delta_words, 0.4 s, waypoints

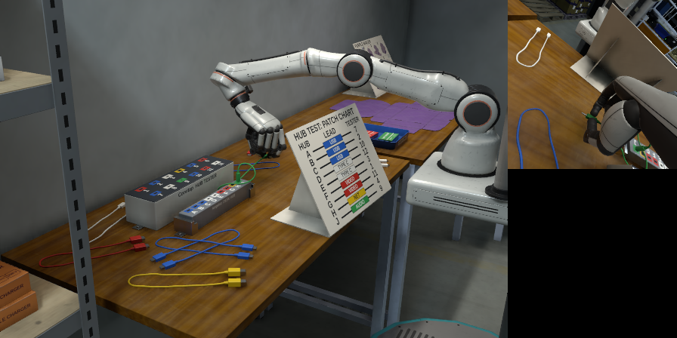R 43 614 1704, 2 100 -3, 85 -3 -53, 0, tips 25 54 154, 26 80 156, 9 64 89, -15 61 79, -31 60 72. Base. Camera 1560, 0 36 93, 100 -1 0

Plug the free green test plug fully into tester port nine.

R right 5 up 28 away 26 tipaway 1 ccw 30t501509496i501491496m500500500r500501500l501500500 B500500500
